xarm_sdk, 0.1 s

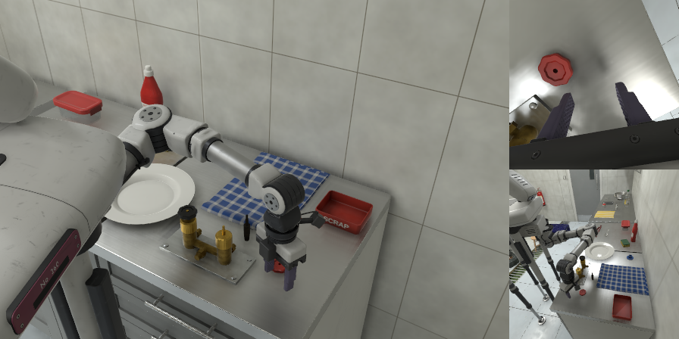R 409 -418 37, -1 0 -100, -68 -74 1, 57. Base. Camera -333 -499 841, 80 15 -57, 19 -98 1
arm.set_servo_cartesian([408.9, -417.6, 37.2, 179.6, 0.2, -42.7])
arm.set_gripper_position(443)
base.move(0.0, 0.0, 0.0)

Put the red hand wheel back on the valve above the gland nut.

arm.set_servo_cartesian([419.4, -415.7, 37.2, 179.6, 0.2, -42.7])
base.move(0.1, -0.1, 0.0)
